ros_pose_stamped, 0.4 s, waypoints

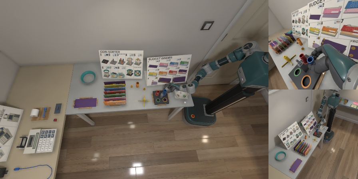R 643 95 80, 69 41 -60, 50 -87 -1, 21, tips 16 28 124, 25 64 125, 6 64 125, -10 43 56, -22 42 51. Base. Camera 889 661 1151, 4 -45 -89, -99 -12 1
pose: {position: {x: 0.6428, y: 0.0946, z: 0.0804}, orientation: {x: -0.866, y: -0.229, z: -0.429, w: 0.121}}
gripper: {position: 0.0208}
thumb: {thumb_x: 0.0155, thumb_y: 0.0284, thumb_z: 0.1242}
index: {index_x: 0.0246, index_y: 0.0643, index_z: 0.1253}
middle: {middle_x: 0.0063, middle_y: 0.0641, middle_z: 0.1251}
ring: {ring_x: -0.0103, ring_y: 0.0430, ring_z: 0.0562}
little: {little_x: -0.0219, little_y: 0.0416, little_z: 0.0508}
base: {forward: 0.0000, left: 0.0000, turn_left: 0.000}

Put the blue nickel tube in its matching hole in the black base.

pose: {position: {x: 0.6426, y: 0.0943, z: 0.0666}, orientation: {x: -0.866, y: -0.229, z: -0.428, w: 0.121}}
gripper: {position: 0.0059}
thumb: {thumb_x: 0.0170, thumb_y: 0.0405, thumb_z: 0.1212}
index: {index_x: 0.0226, index_y: 0.0575, index_z: 0.1237}
middle: {middle_x: 0.0061, middle_y: 0.0587, middle_z: 0.1232}
ring: {ring_x: -0.0106, ring_y: 0.0425, ring_z: 0.0558}
little: {little_x: -0.0215, little_y: 0.0416, little_z: 0.0508}
base: {forward: 0.0001, left: 0.0002, turn_left: 0.000}
